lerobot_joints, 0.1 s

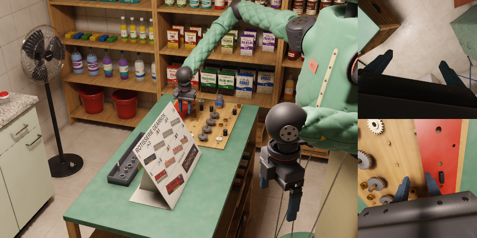R joints 71 90 -103 117 -106 62 -21, 507 -589 86, 0 0 -100, 80 -61 0, 37. L joints 116 76 -105 102 98 -98 25, 694 580 487, 0 0 -100, 0 100 0, 110. Torso joints 889. Base. Camera 1138 1199 1135, -27 -82 -50, -94 33 -3
{"right_j1.pos": 71.3, "right_j2.pos": 89.5, "right_j3.pos": -102.7, "right_j4.pos": 116.7, "right_j5.pos": -105.9, "right_j6.pos": 62.0, "right_j7.pos": -21.5, "right_grip.pos": 33, "left_j1.pos": 115.8, "left_j2.pos": 76.0, "left_j3.pos": -105.3, "left_j4.pos": 101.7, "left_j5.pos": 97.9, "left_j6.pos": -98.1, "left_j7.pos": 25.4, "left_grip.pos": 100, "t1.pos": 888.8, "forward.pos": 0.0, "left.pos": 0.0, "turn_left.pos": 0.0}

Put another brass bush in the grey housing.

{"right_j1.pos": 69.2, "right_j2.pos": 94.1, "right_j3.pos": -103.1, "right_j4.pos": 118.3, "right_j5.pos": -106.5, "right_j6.pos": 59.6, "right_j7.pos": -24.2, "right_grip.pos": 33, "left_j1.pos": 115.8, "left_j2.pos": 76.0, "left_j3.pos": -105.3, "left_j4.pos": 101.6, "left_j5.pos": 97.9, "left_j6.pos": -98.1, "left_j7.pos": 25.4, "left_grip.pos": 100, "t1.pos": 888.7, "forward.pos": 0.0, "left.pos": 0.1, "turn_left.pos": 0.0}
